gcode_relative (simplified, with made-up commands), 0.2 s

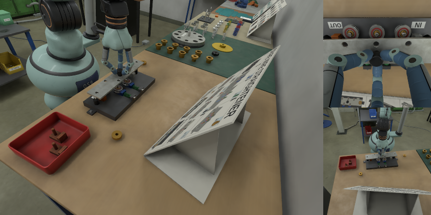R 311 -80 99, 0 0 -100, 50 87 0, 16, tips 0 -16 146, 12 7 145, -15 9 146. Base. Camera 650 -495 423, -26 68 -68, 88 45 12

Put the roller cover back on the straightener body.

G91 G1 X-6.0 Y0.3 Z-1.3 A0.0 B0.0 C0.0 S23.6
